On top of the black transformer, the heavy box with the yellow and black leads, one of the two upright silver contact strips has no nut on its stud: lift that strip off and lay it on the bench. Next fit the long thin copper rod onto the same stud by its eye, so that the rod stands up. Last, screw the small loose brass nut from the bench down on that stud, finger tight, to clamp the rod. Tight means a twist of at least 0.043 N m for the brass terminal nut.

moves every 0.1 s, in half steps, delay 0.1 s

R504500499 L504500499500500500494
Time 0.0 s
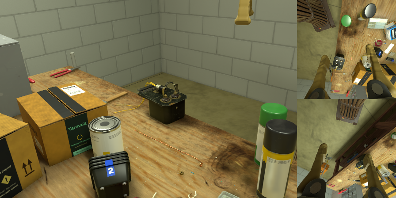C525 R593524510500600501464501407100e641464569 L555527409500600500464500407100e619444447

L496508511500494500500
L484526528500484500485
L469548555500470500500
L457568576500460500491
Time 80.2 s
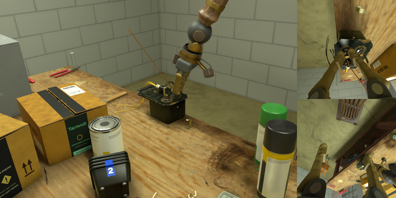C525 R594525512500600501464501407100e642465571 L521593465469593518450500413010e582479436

L502498494499604502500
L502498494499588502500
L503498492499556502500
L504498495499522502506
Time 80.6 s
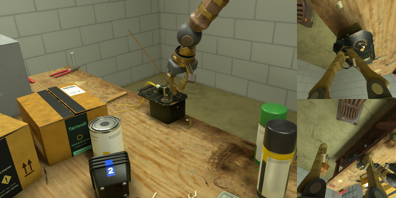C525 R594525512500600501464501407100e642465571 L520593465486594533409501459009e579487418

L505498497499464502500
L506498500499412502500
L508498503500374500500
L506496502499364502500
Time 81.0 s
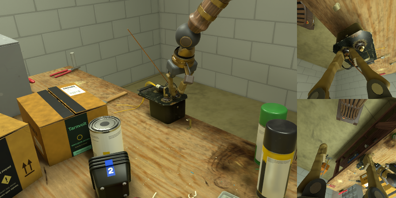C525 R594525511500600501464501407100e642465571 L521594465484594532412501453015e579486419

L503496497499398502500
L501494496499446504493
L502496494499510502500
L502498494500558500500
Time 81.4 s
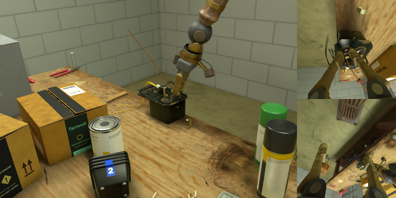C525 R594525512500600501464501407100e642465571 L521593465468593516455500411015e583478439

L502498494500594500500
L502498494500608500500e467582396
L500498494499602502500
L502498494499586502500
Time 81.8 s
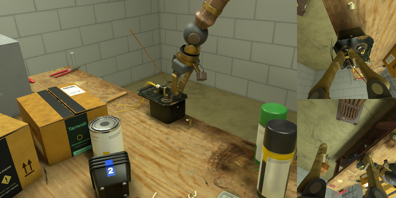C525 R594525512500600501464501407100e642465571 L521593465476593526428501430010e580483424

L502498494499556502500
L502498494499530502500
hold
hold
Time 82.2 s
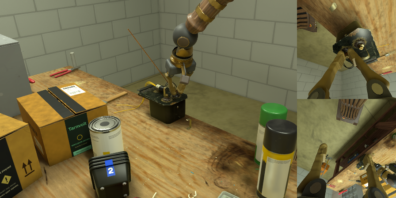C525 R594525512500600501464501407100e642465571 L520593465490593534405501469009e579490416

hold
hold
L505498497499452502506
L507498498500406500500
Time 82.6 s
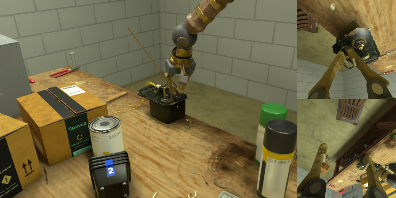C525 R594525512500600501464501407100e642465571 L520593465491593534404501472009e579490416

L508498503500368500500
L506496502499362502500
L503494499497398501500
L501494496499446502493
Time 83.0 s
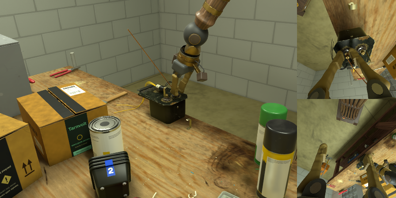C525 R594525512500600501464501407100e642465571 L521594465476594526429501430015e581481431

L500496494499510502500
L503500492500558500500
L503500492500594500500
L503498492500608500500
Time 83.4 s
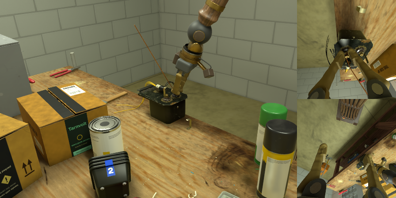C525 R594525512500600501464501407100e642465571 L521593465470593520445501416010e582479435

L503498492499602502500
L503498492499588502500
L503498492499558504500
L503498492499522502506
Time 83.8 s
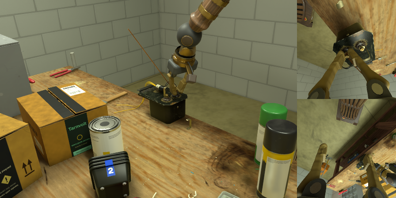C525 R594525512500600501464501407100e642465571 L521593465486593533409501459009e579488417

L506498496499464502500
L507498498497412501500
L508498503497374501500
L506496502497364501500
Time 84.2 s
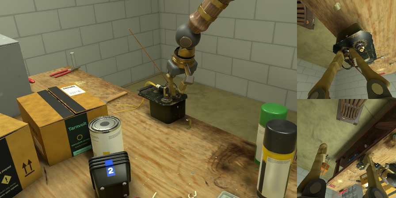C525 R594525511500600501464501407100e642465571 L521594464486593533409501459015e579487418

L503494499499398502500
L501494496501448503493
L500496494501510503500
L502500494500560500500
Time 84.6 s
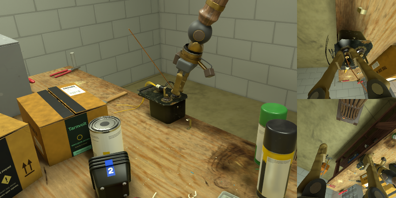C525 R594525512500600501464501407100e642465571 L521593465468593516455500411012e583478439

L502500494500592500500
L502498494500608500500
L501498492499602502497e471588416
L503498492499588502500
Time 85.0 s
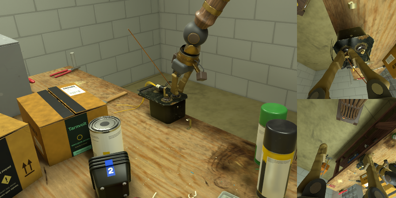C525 R594525511500600501464501407100e642465571 L521593465478593528424501436009e580483424

L503498492499558504500
L503498492499524502506
L504498495499466502500
L507500498497412501500
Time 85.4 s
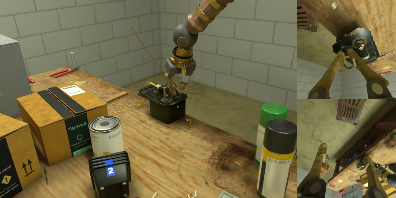C525 R594525512500600501464501407100e642465571 L520593465490593534405501469009e579490415

L508498503497374501500
L506496502497364501500
L503494497499398502500
L501494496501446503494
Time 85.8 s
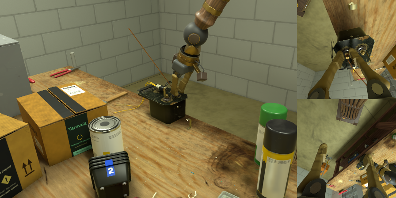C525 R594525512500600501464501407100e642465571 L521594465474594523436501423015e581481431

L502496494501510503500
L502498494500558500500
L502498494500594500497
L500498494500608500500
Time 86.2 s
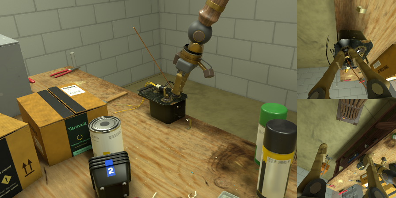C525 R594525512500600501464501407100e642465571 L521593465469593518450501413010e582479435

L500498494499602502500
L501498492499586502500
L503498492499558504500
L503498492499522502506
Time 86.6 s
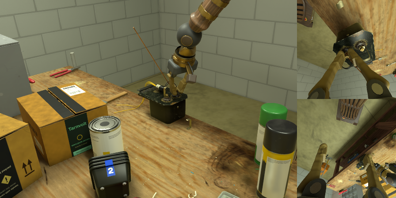C525 R594525512500600501464501407100e642465571 L521593465487594533409501459009e579488416

L504498495499464502500
L505498497499410502500
L507496504499374502500
L506496502497366501500
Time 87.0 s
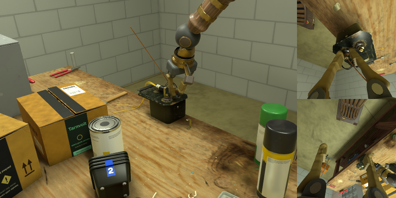C525 R594525511500600501464501407100e642465571 L521594464484593532412501452015e579487418

L503494499499398502500
L501494496499448502493
L502496494499510502500
L502500494500560500500
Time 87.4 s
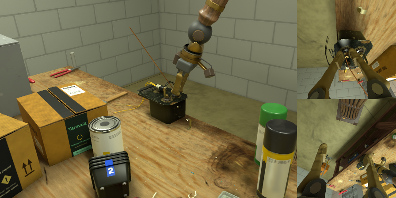C525 R594525512500600501464501407100e642465571 L521593465469593517453500412015e583478439

L502500494500594500500
L500498494500608500500
L501498492499602502500e472592413
L501498492499588502500
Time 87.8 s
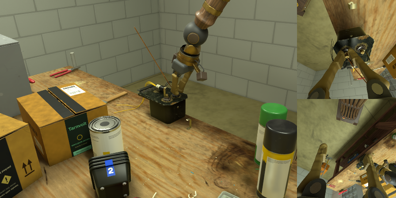C525 R594525511500600501464501407100e642465571 L521593465478594528423501436009e580483423

L501498492499558502500
hold
L503498492499512502500
hold
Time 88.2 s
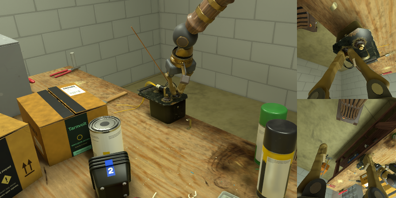C525 R594525512500600501464501407100e642465571 L521593465490594534405501468009e579491414

hold
L503498492499500502500
hold
hold
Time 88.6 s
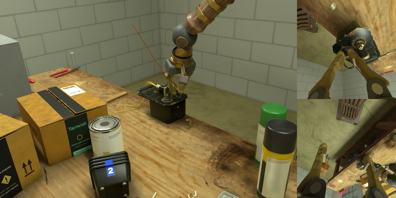C525 R594525512500600501464501407100e642465571 L521593465491593534404501471009e579491414

hold
hold
hold
L503498497500454500506
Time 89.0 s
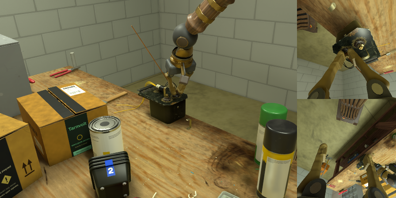C525 R594525512500600501464501407100e642465571 L521593465490593535404501471009e579491414

L505500497498408499500
L506498500498370499500
L506496500497364501500
L503494497499398504500
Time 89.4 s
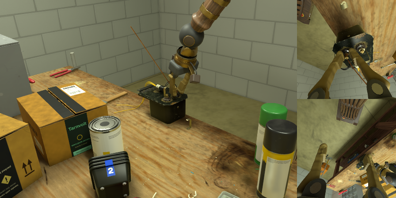C525 R594525511500600501464501407100e642465571 L521594465479594528422501437015e580484423

L501494496499446504493
L502496494499510502500
L502498494500560500500
L500498494500594500500
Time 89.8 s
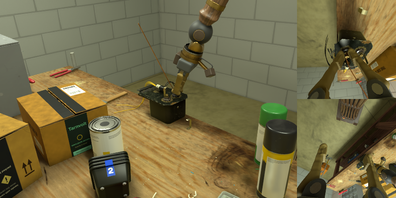C525 R594525512500600501464501407100e642465571 L521593466468593516454500411010e583478439

L500498494500608500500
L500498494499602502500
L501498492499586502500
L501498492499558502500
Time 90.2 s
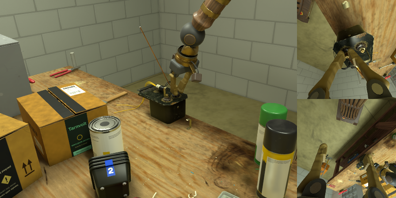C525 R594525511500600501464501407100e642465571 L521593465482594531415501448009e580486419

L502498494499524502506
L503498497499466502500
L505498497499412502500
L508498503499372502500
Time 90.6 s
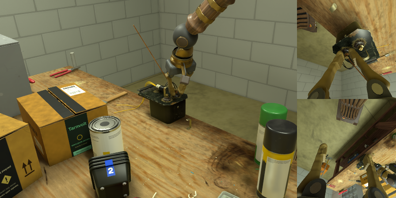C525 R594525512500600501464501407100e642465571 L520594465490594534405501469014e579491414

L506496500499364502500
L503494497499398502500
L501494496499448502493
L501496496499510502500
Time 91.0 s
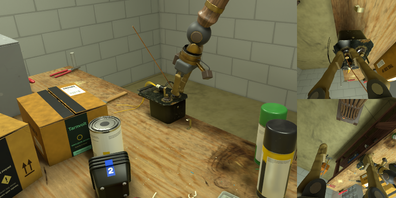C525 R594525512500600501464501407100e642465571 L521594465471594520443501418015e582479435

L502498494500558500500
L500498494500594500500e467572392
L500498494500608500500
L500498494499602502500
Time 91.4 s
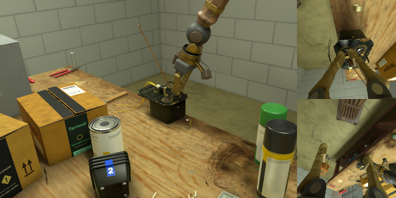C525 R594525512500600501464501407100e642465571 L521593465472594522440501420009e581481428

L500498494499588502500
L500498494499558502500
L502498494499522502506
L503498497499464502500
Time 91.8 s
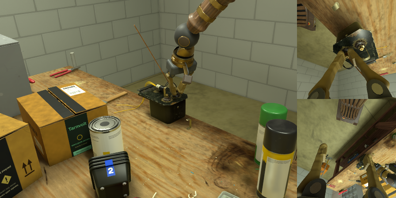C525 R594525512500600501464501407100e642465571 L521593465488594533407501463009e579491414

L506498500499412502500
L507498504499374502500
L506496502499364502500
L503494499499398504500
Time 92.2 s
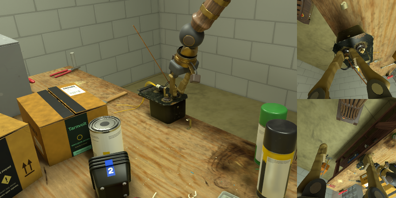C525 R594525511500600501464501407100e642465571 L521594465479594528422501437015e580484423

L501494496499448504493
L502496494499510502500
L502498494500560500500
L500498494501594498500
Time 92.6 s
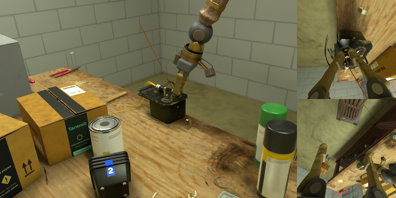C525 R594525512500600501464501407100e642465571 L521593466468593517454500411010e583478438

L500498494500608500500
L500498494499602502500
L501498492499586504500
L501498492499558502500
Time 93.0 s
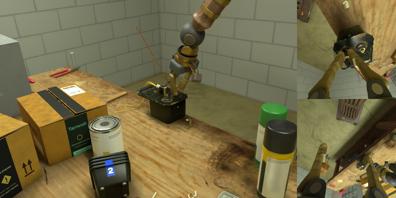C525 R594525511500600501464501407100e642465571 L521593465481594530418501442009e580487418

L502498494499522502506
L503498497499464502500
L506498500499412502500
L507498504499374502500
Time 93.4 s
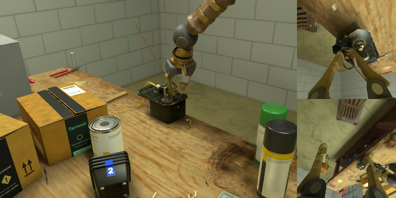C525 R594525512500600501464501407100e642465571 L520594465490593534405501469015e579491413

L506496502499364502500
L503494497499398502500
L502494494499448502493
L502496494499510502500
